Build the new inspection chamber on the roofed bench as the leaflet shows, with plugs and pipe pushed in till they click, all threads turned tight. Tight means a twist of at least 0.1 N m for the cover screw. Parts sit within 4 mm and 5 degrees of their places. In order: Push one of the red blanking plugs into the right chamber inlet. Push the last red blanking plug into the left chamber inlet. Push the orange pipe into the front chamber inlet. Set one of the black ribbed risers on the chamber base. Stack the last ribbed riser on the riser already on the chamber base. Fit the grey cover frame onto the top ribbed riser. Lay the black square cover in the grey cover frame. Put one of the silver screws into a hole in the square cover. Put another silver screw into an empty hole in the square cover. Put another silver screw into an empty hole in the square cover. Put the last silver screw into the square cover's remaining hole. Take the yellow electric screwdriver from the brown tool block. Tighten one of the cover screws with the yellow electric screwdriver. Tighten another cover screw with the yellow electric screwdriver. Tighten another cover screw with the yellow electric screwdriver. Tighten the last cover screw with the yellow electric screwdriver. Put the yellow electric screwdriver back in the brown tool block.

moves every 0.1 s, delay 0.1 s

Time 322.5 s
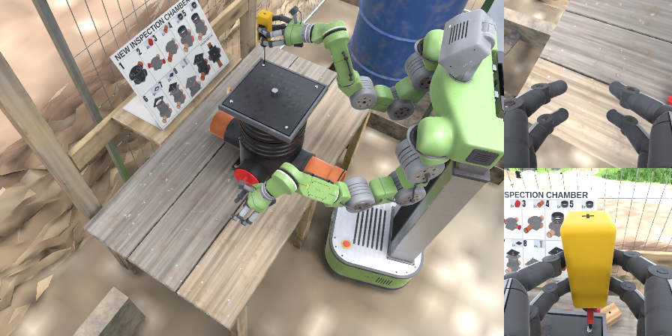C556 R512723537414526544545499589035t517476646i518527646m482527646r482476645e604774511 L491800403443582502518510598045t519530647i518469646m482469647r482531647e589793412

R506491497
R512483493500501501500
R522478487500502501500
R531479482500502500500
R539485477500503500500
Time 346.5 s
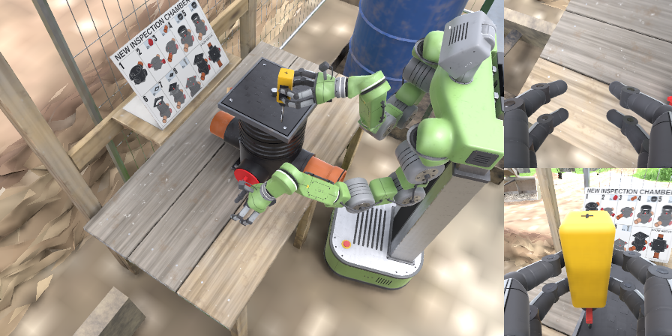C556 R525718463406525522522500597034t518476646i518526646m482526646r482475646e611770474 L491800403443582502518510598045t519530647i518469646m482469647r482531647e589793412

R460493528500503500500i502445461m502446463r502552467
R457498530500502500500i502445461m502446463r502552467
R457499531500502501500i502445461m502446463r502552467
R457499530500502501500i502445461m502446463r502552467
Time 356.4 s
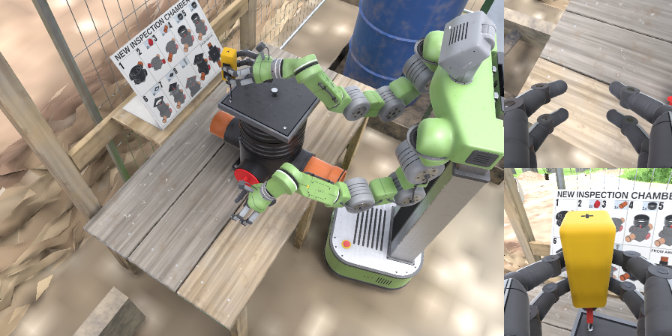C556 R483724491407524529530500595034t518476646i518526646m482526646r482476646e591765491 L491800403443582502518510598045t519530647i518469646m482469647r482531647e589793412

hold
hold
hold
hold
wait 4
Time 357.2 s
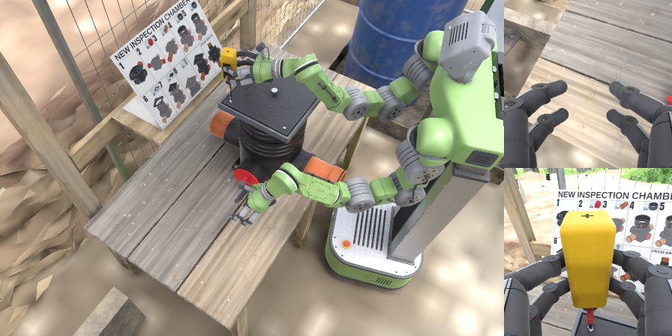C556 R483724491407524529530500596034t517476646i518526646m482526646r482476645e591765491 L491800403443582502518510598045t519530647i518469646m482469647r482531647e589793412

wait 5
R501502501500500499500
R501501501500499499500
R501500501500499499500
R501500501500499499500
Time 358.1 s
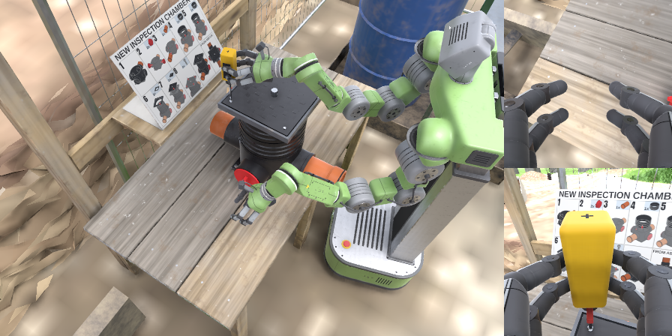C556 R483724491407524527528500596034t517476646i518526646m482526646r482476645e591765491 L491800403443582502518510598045t519530647i518469646m482469647r482531647e589793412

R501500501500498499500
R502500501500498500500
R502499502500498500500
R502499502500498500500
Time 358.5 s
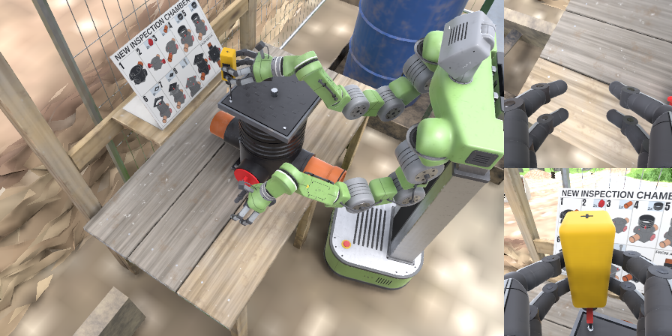C556 R483724491406525525526500597034t517476646i518526646m482526646r482476645e591766492 L491800403443582502518510598045t519530647i518469646m482469647r482531647e589793412

R501498502500498500500
R501497501500498500500
R502496501500498500500
R503495501500498500500
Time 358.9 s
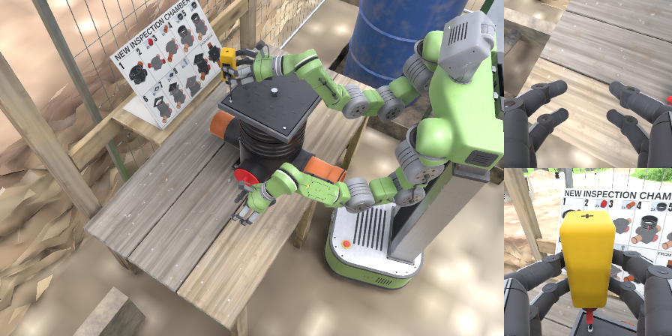C556 R483724491406525522523500597034t517476646i518526646m482526646r482476645e591766493 L491800403443582502518510598045t519530647i518469646m482469647r482531647e589793412

hold
hold
hold
hold
hold
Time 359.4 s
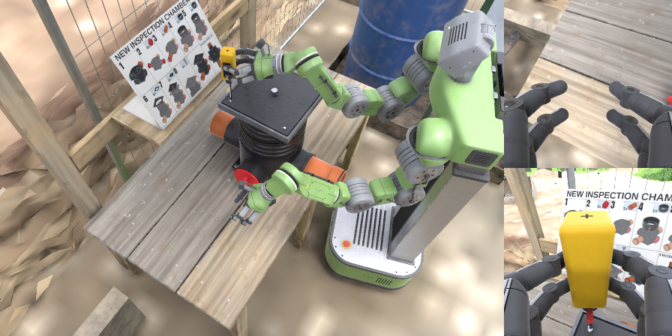C556 R483723491405525521521500598034t517476646i518526646m482526646r482476645e591765494 L491800403443582502518510598045t519530647i518469646m482469647r482531647e589793412

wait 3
R508490496
R515482490500499500500
R524472485
R530468486500498500500
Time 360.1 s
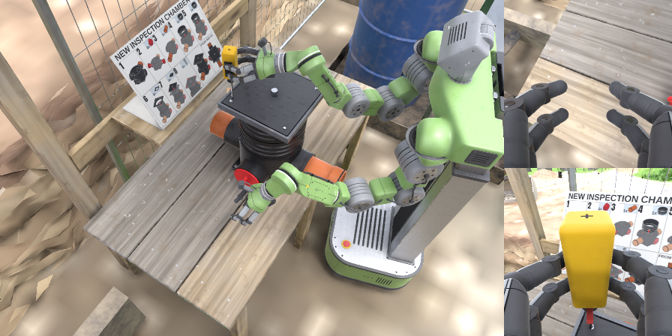C556 R485720489405525520521500598034t517476646i518526646m482526646r482476645e591764492 L490800403443582502518510598045t519530647i518469646m482469647r482531647e589793412

R538464494
R542466507500498500500
R543473523500498500500
R541481536500498500500
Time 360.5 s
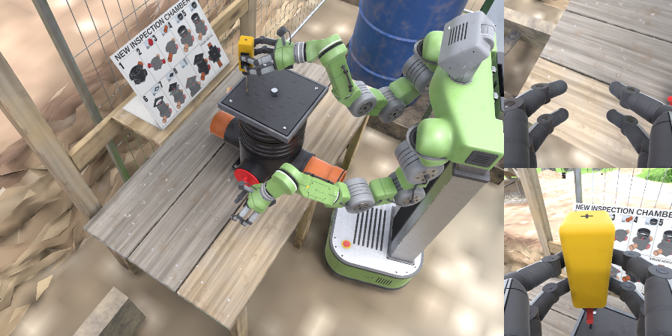C556 R499707486405525518518500598034t517476646i518526646m482526646r482476645e595758490 L491800402443582502518510598045t519530647i518469646m482469647r482531647e589793412

R537488544
R535491548500499500500
R534493549500499500500
R534493548500499500500
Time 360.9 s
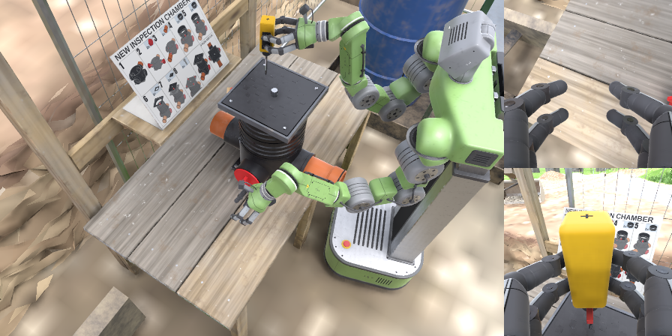C556 R515701502404524515516500599034t517476646i518526646m482526646r482476645e599758499 L491800403443582502518510598045t519530647i518469646m482469647r482531647e589793412

R534493548500499499500
R534493549500499500500
R534493549500499500500
R534494548500499500500
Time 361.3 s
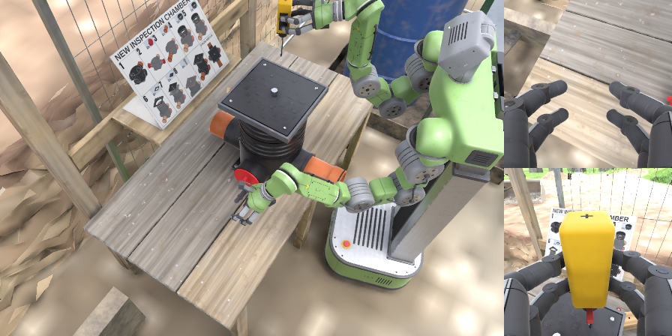C556 R528698522404524513514500599034t517476646i518526646m482526646r482476645e604758514 L491800403443582502518510598045t519530647i518469646m482469647r482531647e589793412

R534493548500499499500
R533494548500498499500
R532497549
R529503550499498500500
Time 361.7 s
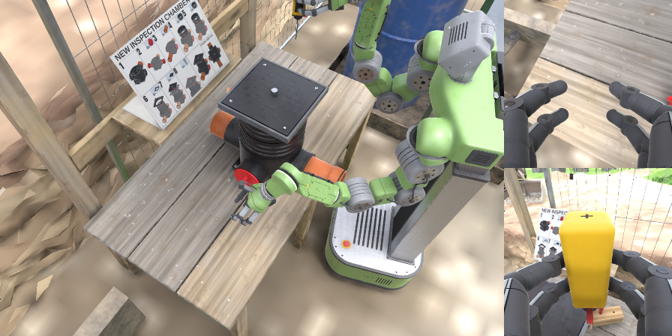C556 R542696542404525511511500599034t517476646i518526646m482526646r482476645e609757532 L491800403443582502518510598045t519530647i518469646m482469647r482531647e589793412

R521513549500498500500
R512523547500498500500
R500534540500498500500
R489542531500498500500
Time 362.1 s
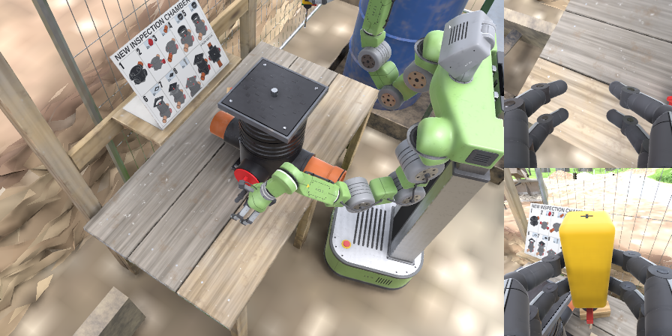C556 R551701562403525508509500600034t517476646i518526646m482526646r482476645e620762549 L491800403443582502518510598045t519530647i518469646m482469647r482531647e589793412

R480547521500498500500
R475547514
R472547508500499500500
R471546506500498500500
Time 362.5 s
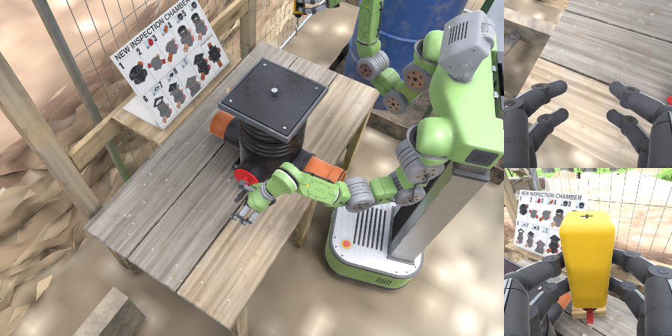C556 R543720572403524506506500600034t517476646i518526646m482526646r482476645e621777551 L491800403443582502518510598045t519530647i518469646m482469647r482531647e589793412

R471547506
R471547506500499500500
R471547506500499500500
R471546505500498501500
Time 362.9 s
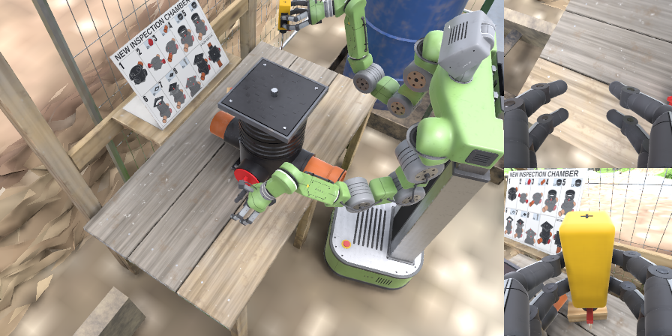C556 R530740575403525504504500600034t517476646i518526646m482526646r482476645e620791546 L491800403443582502518510598045t519530647i518469646m482469647r482531647e589793412

R471546505
R471546506500499500500
R471546506500498500500
R471546506
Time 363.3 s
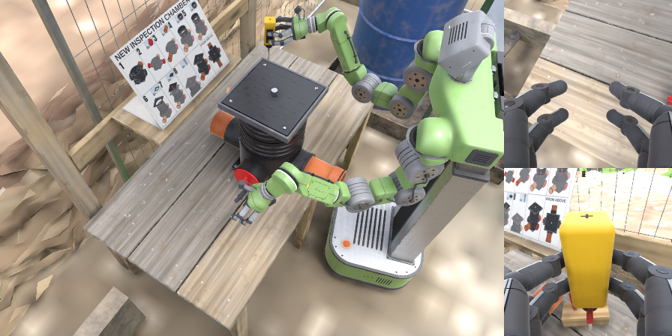C556 R518760578403524502502500600034t517476646i518526646m482526646r482476645e620801543 L491800403443582502518510598045t519530647i518469646m482469647r482531647e589793412

R471546506500499501500
R471546506500499501500t501539480r499551467
R471545506500499500500
R471546506500499500500
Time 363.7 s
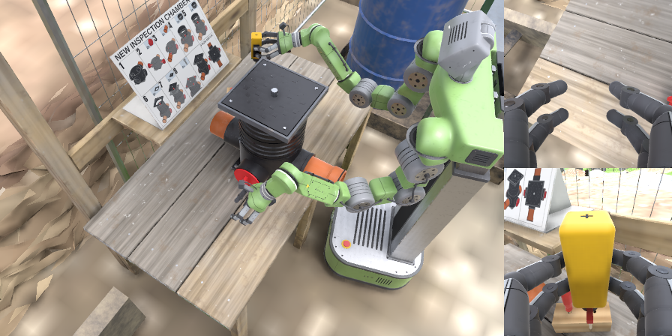C556 R505781580403524499499500600034t518476646i518526646m482526646r482476645e618806542 L491800403443582502518510598045t519530647i518469646m482469647r482531647e589793412

R471545506500498500500
R471544506
R471537505500499501500
R472529503
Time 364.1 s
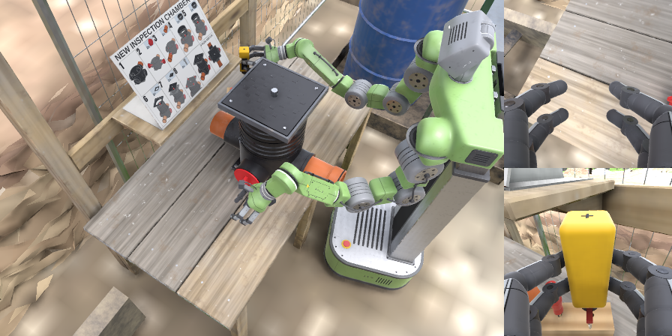C556 R492801583403525497497500600034t518476646i518526646m482526646r482476645e614808543 L491800403443582502518510598045t519530647i518469646m482469647r482531647e589793412

R476516501
R482506500
R490499500
hold
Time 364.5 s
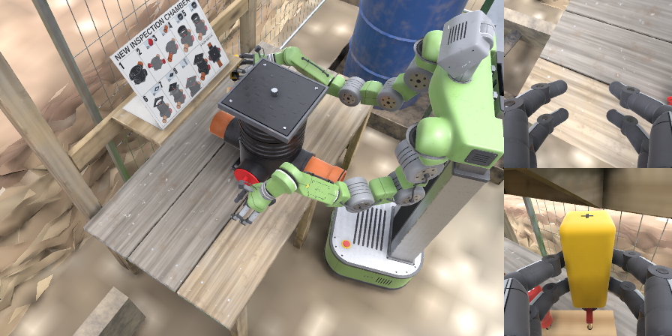C556 R482811584403524496496500600034t518476646i518526646m482526646r482475645e607806545 L491800403443582502518510598045t519530647i518469646m482469647r482531647e589793412

hold
hold
hold
hold
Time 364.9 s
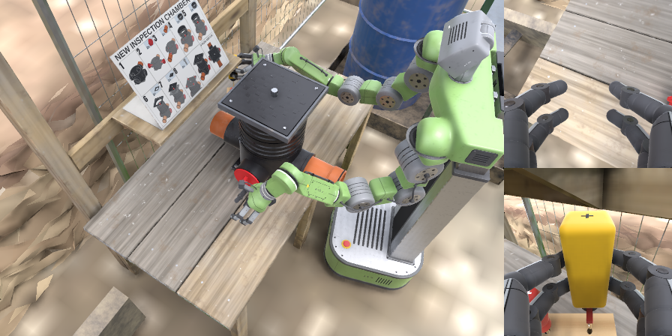C556 R481810584403524497496500600034t518476646i518526646m482526646r482475645e606805545 L491800403443582502518510598045t519530647i518469646m482469647r482531647e589793412

R500497499
hold
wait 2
R502502498
R502506498500500499500
